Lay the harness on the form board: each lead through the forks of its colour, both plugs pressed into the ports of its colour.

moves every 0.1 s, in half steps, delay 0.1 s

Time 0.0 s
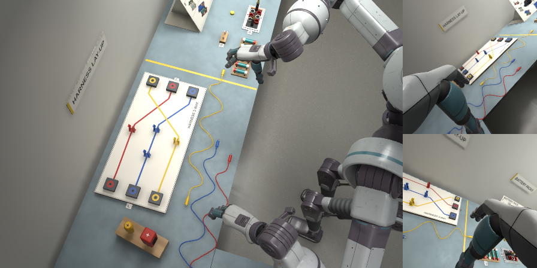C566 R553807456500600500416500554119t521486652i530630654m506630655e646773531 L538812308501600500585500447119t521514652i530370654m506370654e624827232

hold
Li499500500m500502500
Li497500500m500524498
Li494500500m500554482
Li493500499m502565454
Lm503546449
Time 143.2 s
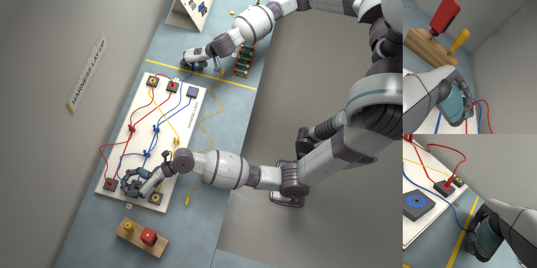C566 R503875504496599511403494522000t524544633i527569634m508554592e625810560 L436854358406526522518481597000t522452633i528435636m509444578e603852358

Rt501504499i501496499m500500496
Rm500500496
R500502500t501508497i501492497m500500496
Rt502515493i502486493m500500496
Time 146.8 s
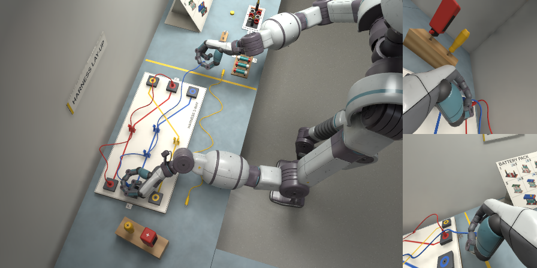C566 R511849491441568458438494578000t523547633i527567636m508554586e657830554 L436854358406526522518481597000t521452633i528436636m509444578e603852358

R511508486473520518500e544548446
R512508485472520519500e544550437
R512506485472520519500m500500501e544550428
R511506483473520518500e543550422
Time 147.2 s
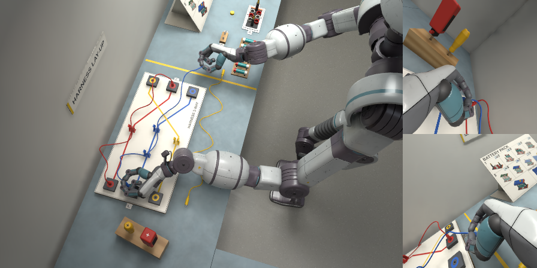C566 R513849488427552455449503586000t523547633i527567636m509554587e666839543 L436854358406526522518481597000t521452633i528436636m509444578e603852358

R510506484473520518500e540546416
R510508484474520516500e537544415
R509506486478518514500e531534425
R506506490485514510500
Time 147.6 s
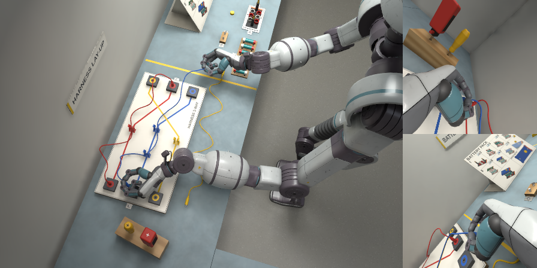C566 R514850484416534457460515590000t523547633i527567636m509554588e674848528 L436854358406526522518481597000t521452633i528436636m509444578e603852358

R504502495490508507500t502504498i501495497
Rt502505498i501494497m500500499
Rm500501497
Rt501506498m500500497
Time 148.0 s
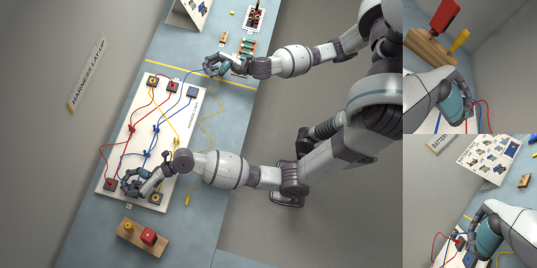C566 R515850483412526460465521591000t523547633i527567636m509554588e677852520 L436854358406526522518481597000t521452633i528436636m509444578e603852358

Ri501493496m500500497
R498500496t502507497m500500497
R490502489t502508496i502492495m500501497
R478504480501500502500
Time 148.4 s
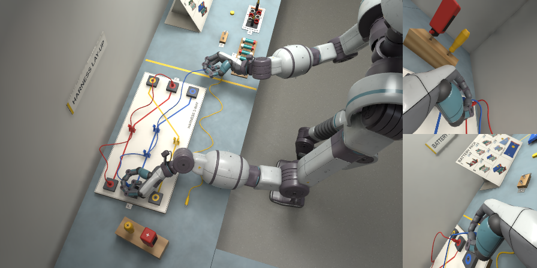C566 R515850483412526460465520591000t523547633i527566636m509554584e677852519 L436854358406526522518481597000t521452633i528436636m509444578e603852358

R465506466t502509496i502491495m500501498e462512470
R455506456503500501500e452514464
R449504450m500500498e445514459
R449508450503500501500e448512455
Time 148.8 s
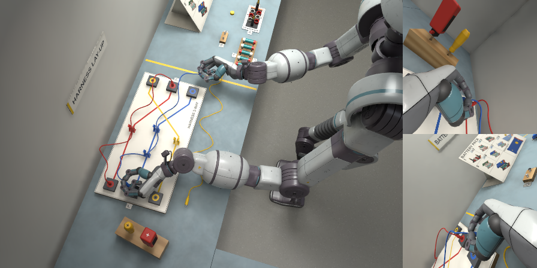C566 R509851477412526460465519591000t523548633i528566636m509556581e671854514 L436854358406526522517481597000t521452633i528436636m509444578e603852358

R450508451
R454508454503498501500
R463510463t502510495i501489494m500500499
R474516475
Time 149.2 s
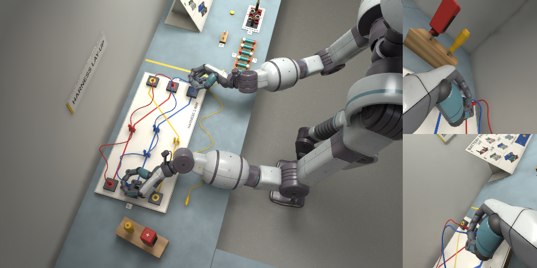C566 R499852467412526460464518592000t523548633i528566636m509555580e660856504 L436854358406526522517481597000t521452633i528436636m509444578e603852358

R485514488t502509496i502490494
R493512495e494498497
Re497498504
hold
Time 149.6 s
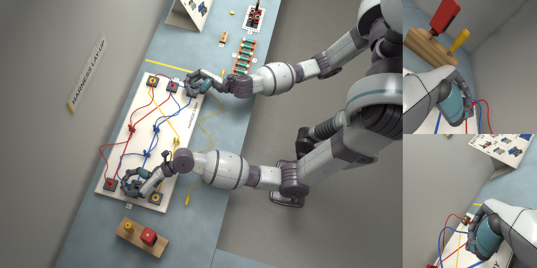C566 R495855463412526460464517592000t523548633i527566636m509555579e657856501 L436854358406526522518481597000t521452633i528436636m509444578e603852358

hold
hold
hold
hold
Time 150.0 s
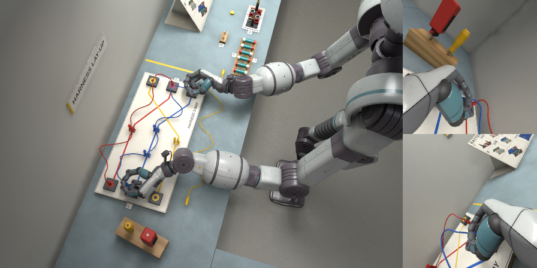C566 R495855463412526460464517592000t523548633i527566637m509555579e657856501 L436854358406526522518481597000t521452633i528436636m509444578e603852358

hold
Rt502507497i502492495
Rt502504498i501495497m500500502
Rm500499504
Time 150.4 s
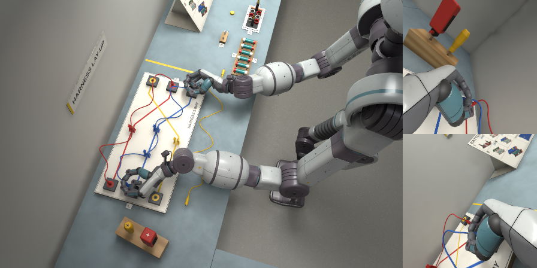C566 R495856463412526460464517592000t523547633i527567637m509555579e657856501 L436854358406526522518481597000t521452633i528436636m509444578e603852358

Rm500499505
hold
hold
R499504498
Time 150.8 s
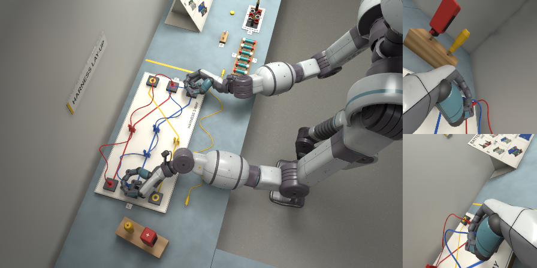C566 R495856463412526460464517592000t524547633i527567637m509554584e657856501 L436854358406526522518481597000t521452633i528436636m509444578e603852358

R498508496t501506497i501493496
hold
Rt501507497m500500499
Ri502492495m500501498
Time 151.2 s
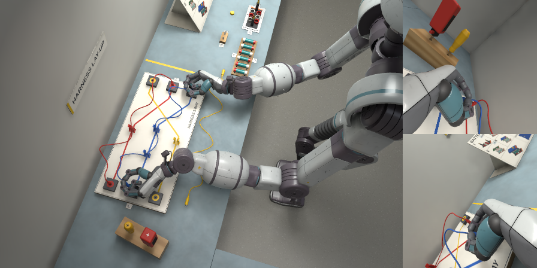C566 R495857463412526460464517592000t524547633i527567637m509554584e657856500 L436854358406526522518481597000t521452633i528436636m509444578e603852358

Rt502508497i502491495
hold
Rt502509496i502490494m500500498
hold
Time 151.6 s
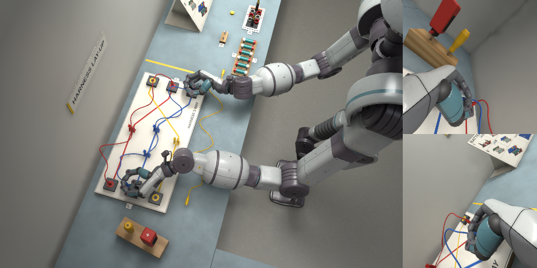C566 R495857463412526460464517592000t524547634i528567637m509555582e657856500 L436854358406526522518481597000t521452633i528436636m509444578e603852358

Rm500500497
hold
hold
R500504500
hold
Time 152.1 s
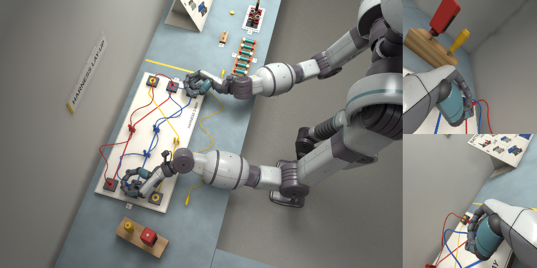C566 R495857463412526460464517592000t524547634i529566637m509555579e657856500 L436854358406526522518481597000t521452633i528436636m509444578e603852358

hold
hold
R500502500
R500504500
hold
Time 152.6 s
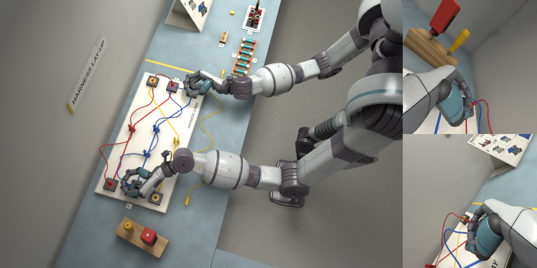C566 R495857463412526460464517592000t524547634i529566637m509555579e657857500 L436854358406526522518481597000t521452633i528436636m509444578e603852358

hold
R504502500t502512493i501488492
R507504501t502514492i501486491
R509504500t503516491i503484489
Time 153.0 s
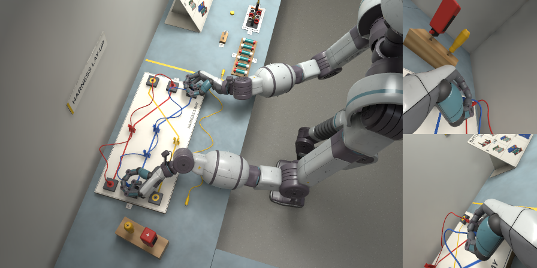C566 R495857463412526460464517592000t524547634i529566636m509555579e657857500 L436854358406526522518481597000t521452633i528436636m509444578e603852358

R509502500t502514492i503486491
R509502504t502516491i503484490
R508502507t503518490i504483488
R507502505t503519489i504482487
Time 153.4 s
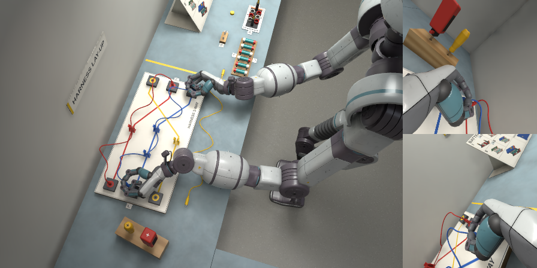C566 R497858463412526460464517592000t524547634i528566636m509555579e659857500 L436854358406526522518481597000t521452633i528436636m509444578e603852358

R508502503i504481487
R511500503e509498509
R515498508t503520489e512498514
R514498511
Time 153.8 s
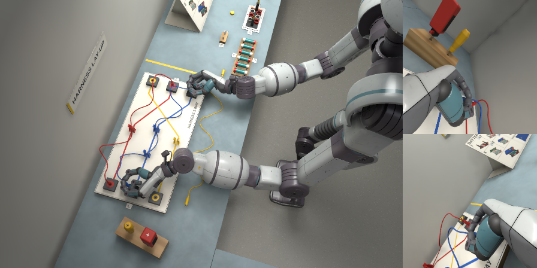C566 R498858464412526460464517592000t524547634i528566636m509555579e661857501 L436854358406526522518481597000t521452633i528436636m509444578e603852358

R514500513t503518490i504483488 L500500500
R510498511t503519489i504482487m500501500
R506500508i504481487
Rt503518490i504482488
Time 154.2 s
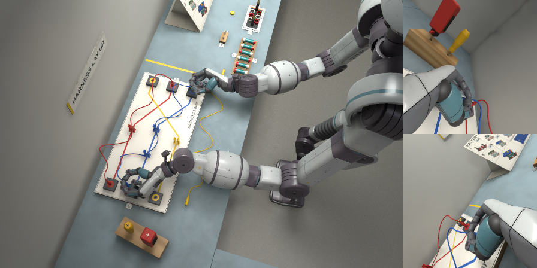C566 R501857466412526460464517592000t524548634i528566636m509556579e664856504 L436854358406526522518481597000t521452633i528436636m509444578e603852358

Rt503514492i503486491m500500499
Rt502511494i502489493
hold
R500500500t502513493i503487492
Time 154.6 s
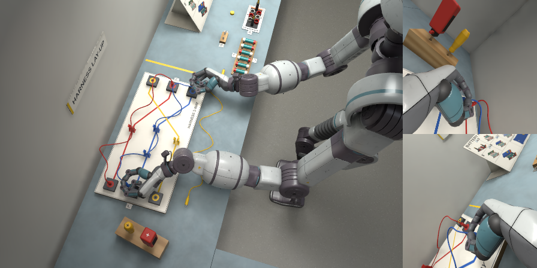C566 R501858467412526460464517592000t524547634i528566636m509556578e664856504 L436854358406526522518481597000t521452633i528436636m509444578e603852358

R500498500t503516491i504484490
R500494500t503518490i504483488m500500501
R491492496t503514492i503486491m501500500
R479494490t502510495i502490494m500500499
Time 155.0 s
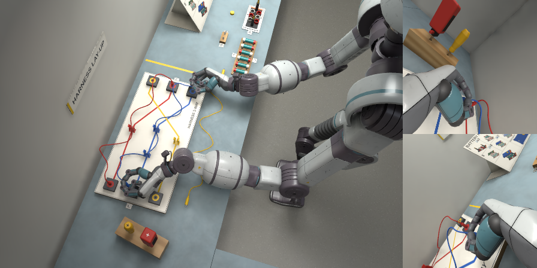C566 R501857467412526460464517592000t524548634i528566636m509556578e664856504 L436854358406526522518481597000t521452633i528436636m509444578e603852358

R471500483m500500499
R468504481e467500483
R474506484m500500501e472498490
hold
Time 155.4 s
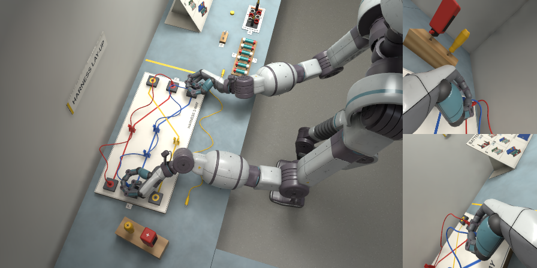C566 R496857463412526460464517592000t523548634i527566636m509556577e659857501 L436854358406526522517481597000t521452633i528436636m509444578e603852358

R497502499
hold
hold
hold
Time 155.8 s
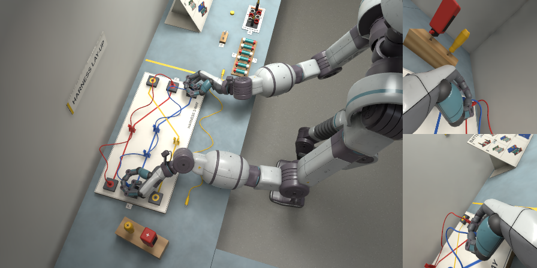C566 R495857463412526460464517592000t523547634i527566636m509556578e657856500 L436854358406526522518481597000t521452633i528436636m509444578e603852358

R499502503
R499506503
R499506503
R501506502
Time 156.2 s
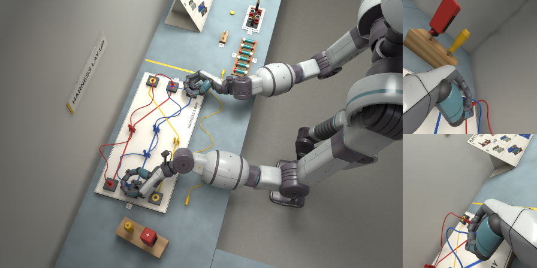C566 R494858463412526460464517592000t524547634i527566636m509556578e657856501 L436854358406526522518481597000t521452633i528436636m509444578e603852358

Rt502513493i503488492
Rt502515492i503486491
Rt503516491i504484490
Rt503518490i504483488
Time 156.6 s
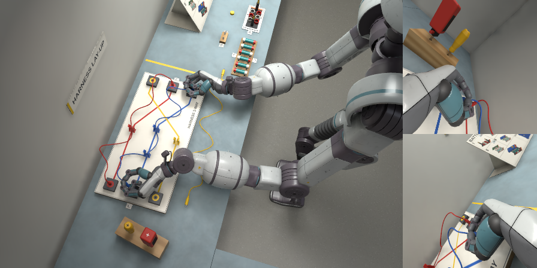C566 R495858463412526460464517592000t524547634i528566636m509556578e657856501 L436854358406526522518481597000t521452633i528436636m509444578e603852358

Rt503520489i504481487
hold
R504504503
R505504502t503520488
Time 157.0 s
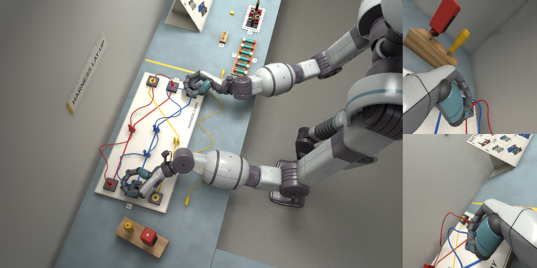C566 R495858463412526460464517592000t524548634i528566637m509556578e657856501 L436854358406526522518481597000t521452633i528436636m509444578e603852358

R507506501
R510508502
R507504505
R508506507
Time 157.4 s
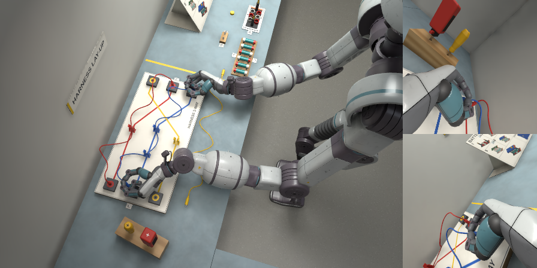C566 R496858464412526460464517592000t524548634i528566637m509556578e659856501 L436854358406526522518481597000t521452633i528436636m509444578e603852358

R509508504
R513508504
R518506509
R521506514
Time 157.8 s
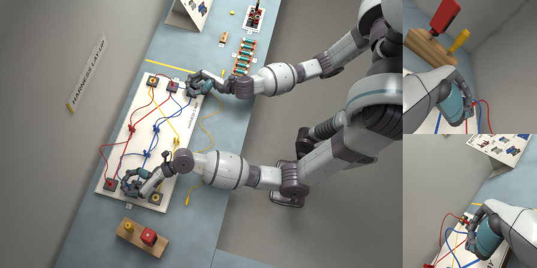C566 R497858464412526460463517591000t524548634i528566637m509556578e660856501 L436854357406526522518481597000t521452633i528436636m509444578e603852358

R521508514
R520510512e519500515
R517510511
R513512511
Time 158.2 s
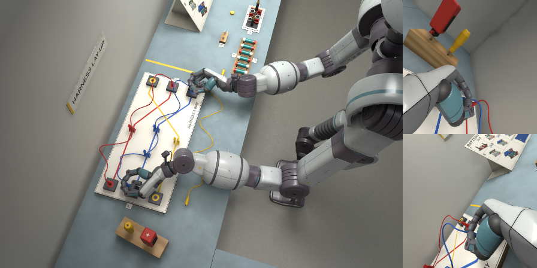C566 R500857466412525460463517591000t525547634i528566637m509556578e662856503 L436854357406526522518481597000t521452633i528436636m509444578e603852358

hold
hold
hold
hold
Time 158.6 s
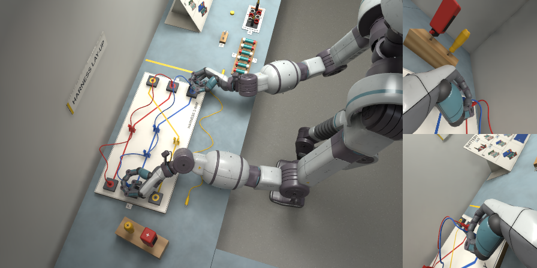C566 R501857467412525460464517591000t525547634i528566637m509556578e663856504 L436854358406526522518481597000t521452633i528436636m509444578e603852358

hold
hold
hold
hold
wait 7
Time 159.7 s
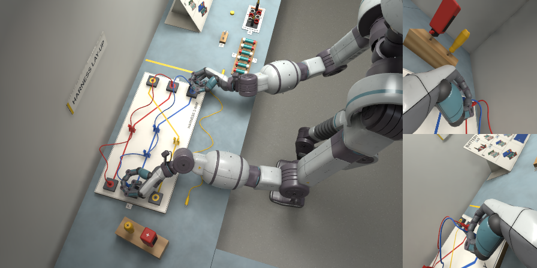C566 R501857467412525460464517591000t525547634i528566637m509556578e664856504 L436854358406526522518481597000t521452633i528436636m509444578e603852358

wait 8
R504514500t503523485i505478483
R504518500t503524485i505477483
R503526501
R502532499
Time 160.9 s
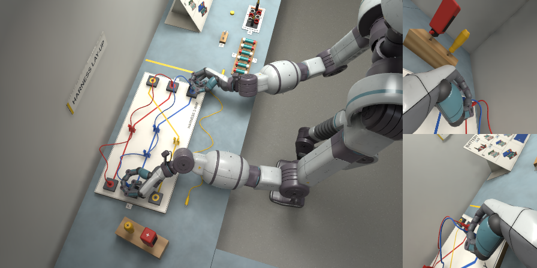C566 R501857467412525460463517591000t525547634i528566637m509556578e664856504 L436854358406526522518481597000t521452633i528436636m509444578e603852358

R500540500
R500546500
R504546507
R509544513e514500509
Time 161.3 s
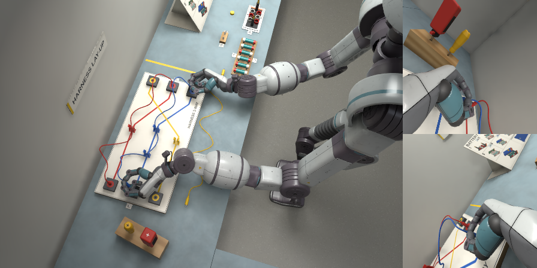C566 R500858466412524460463517591000t527547634i528566637m509556578e663857502 L437854357406526522518481597000t521452633i528436636m509444578e603852358

R513542511e518500509
R518540504e521502501
R515540494t499522488i504479485m500500501e518506491
R512540492e512506489
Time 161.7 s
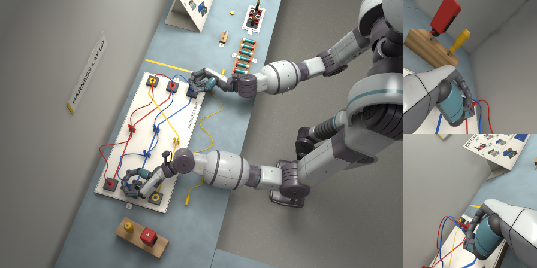C566 R500859467412524460463517591000t529547634i528566637m509556578e664856504 L437855358406526522518481597000t521452633i528436636m509444578e603851358

R504538495t499523487i504478484e507504492
R498534501e503500496
R497518504t500524486i504477483e501498502
R499506503e500498504
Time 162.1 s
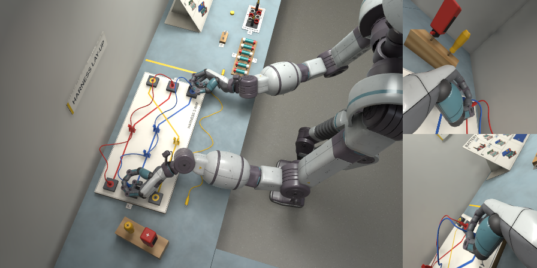C566 R501859467412525460463516592000t528547634i528566637m509556579e664857503 L437854357406526522518481597000t521452633i528436636m509444578e603852358

R499502503
hold
hold
hold
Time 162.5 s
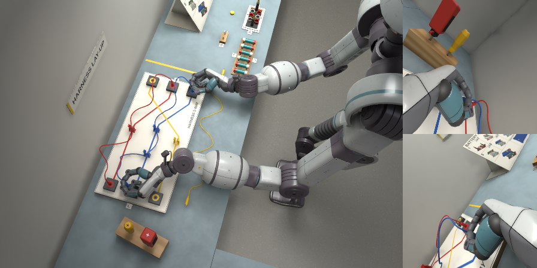C566 R501859467412525460463517592000t526547634i528566637m509556579e664857504 L436853358406526522518481597000t521452633i528436636m509444578e603852358

hold
hold
Rt501521487i504480485
Rt500508494i502494492m500499506
Rt499494499i499510497m500499510
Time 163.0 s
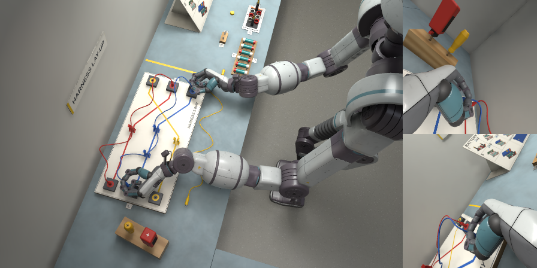C566 R501859467412525460463517591000t526547634i528566637m509556579e664857504 L436853358406526522518481597000t521452633i528436636m509444578e603852358

Rt498487502i498516499m499501509
Rt498485503i497516500m500500507
Rt499491501i499508501m500499505
Rt500498499i500501500
